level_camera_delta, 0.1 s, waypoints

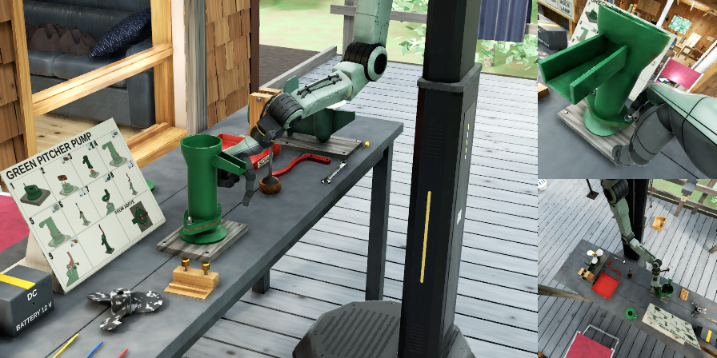R -92 884 2006, -6 97 -23, -96 0 26, 48, tips 19 12 147, 20 104 148, 8 53 89, -13 48 79. Base. Camera 1761, 0 38 92, 100 -1 0

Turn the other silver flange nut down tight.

R512502506499500499497t500500500i498494500m500500500r500500500
